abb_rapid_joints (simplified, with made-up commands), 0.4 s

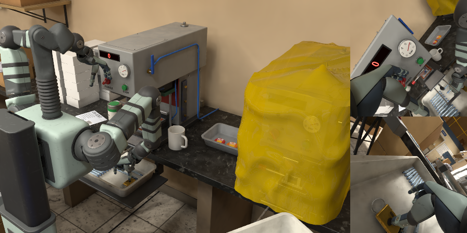R joints 111 -7 8 107 -37 -3 -87, 365 8 29, -1 8 -100, -14 99 8, 45, tips 13 1 105, 13 80 105, 5 36 62, -8 34 55. L joints 170 22 79 114 79 -38 2, 338 65 486, 0 0 -100, -100 0 0, 81, tips 13 10 103, 18 -89 104, 3 -89 105, -11 -90 102. Torso joints 658. Camera -601 -1008 1028, 72 53 -45, 60 -80 0
T_ROB_R: MoveAbsJ [111.3,-6.6,8.1,107.1,-36.7,-2.6,-86.6], v10, fine, tool0;
T_ROB_R: g_MoveTo 44.5;
T_ROB_R: Set_thumb [12.8,1.2,104.7];
T_ROB_R: Set_index [12.9,80.2,105.3];
T_ROB_R: Set_middle [5.4,36.4,62.0];
T_ROB_R: Set_ring [-8.1,34.1,55.1];
T_ROB_L: MoveAbsJ [169.9,22.1,79.2,114.1,78.7,-38.5,2.0], v10, fine, tool0;
T_ROB_L: g_MoveTo 80.6;
T_ROB_L: Set_thumb [12.6,10.3,103.3];
T_ROB_L: Set_index [17.8,-89.0,104.3];
T_ROB_L: Set_middle [3.3,-89.5,105.3];
T_ROB_L: Set_ring [-10.6,-90.1,102.1];
Set_torso [657.5];

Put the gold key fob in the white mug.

T_ROB_R: MoveAbsJ [112.7,-4.9,6.1,107.8,-35.6,-2.3,-85.0], v80, fine, tool0;
T_ROB_R: g_MoveTo 33.3;
T_ROB_R: Set_thumb [12.9,9.3,104.3];
T_ROB_R: Set_index [12.9,73.0,105.5];
T_ROB_R: Set_middle [5.4,36.2,61.3];
T_ROB_R: Set_ring [-8.1,33.8,54.4];
